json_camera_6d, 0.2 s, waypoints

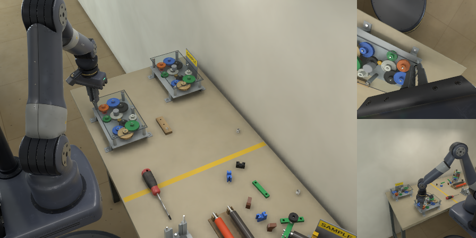R -318 -78 1515, 1 73 69, -94 -22 24, 8. Base. Camera 1907, -1 -72 -70
{"arm": {"position": [-0.318, -0.078, 1.515], "rotation": [-0.332, 0.651, -0.683, -0.943, -0.225, 0.244], "gripper": 0.008}, "base": [0.000, 0.000, 0.000]}

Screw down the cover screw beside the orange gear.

{"arm": {"position": [-0.318, -0.078, 1.514], "rotation": [-0.674, 0.509, -0.535, -0.738, -0.464, 0.490], "gripper": 0.000}, "base": [0.000, 0.000, 0.000]}
